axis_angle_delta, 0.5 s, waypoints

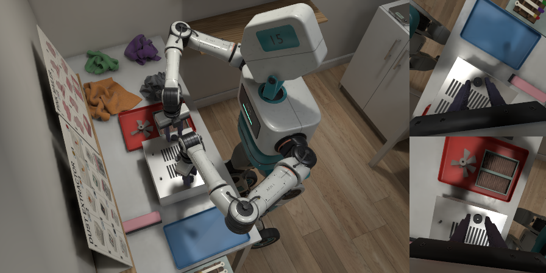R 415 -102 145, 0 0 -100, -97 -22 0, 43. L 396 104 146, 0 0 -100, 71 71 0, 43. Base. Camera 541 709 1386, -17 -52 -84, -96 26 3

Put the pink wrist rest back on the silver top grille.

right position: -0.9 -6.6 2.9; rotation: -0.19 -0.55 -0.82 0.2
left position: 6.5 2.7 2.3; rotation: 0.00 0.00 1.00 18.6; gripper: 5.1
base: 0.0 0.0 0.0
